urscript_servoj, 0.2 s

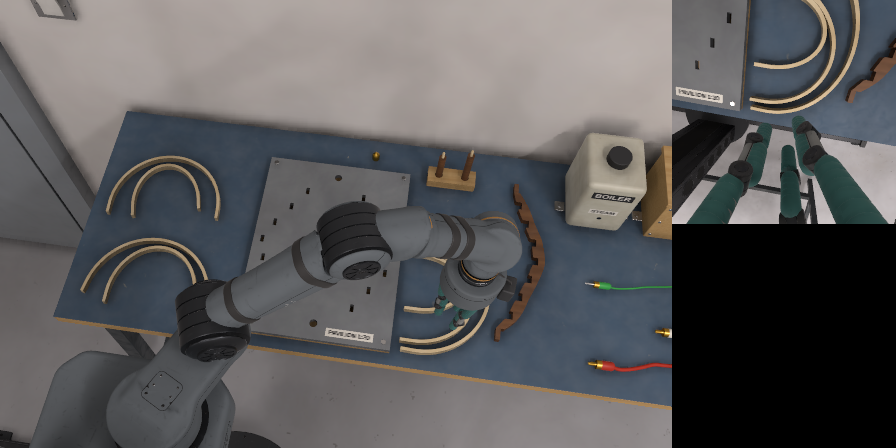R joints 26 43 43 79 -20 73 38, 350 -458 165, -2 7 -100, 79 -61 -6, 28. Torso joints 849. Base. Camera -140 -319 1400, 46 7 -88, 15 -99 0
servoj([0.4529, 0.7581, 0.7566, 1.3732, -0.3484, 1.2811, 0.6635])
rq_move(199)
set_torso([0.849])
set_base([0.000, 0.000, 0.0000])

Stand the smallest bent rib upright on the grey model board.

servoj([0.4317, 0.7620, 0.8043, 1.3261, -0.3384, 1.2722, 0.8461])
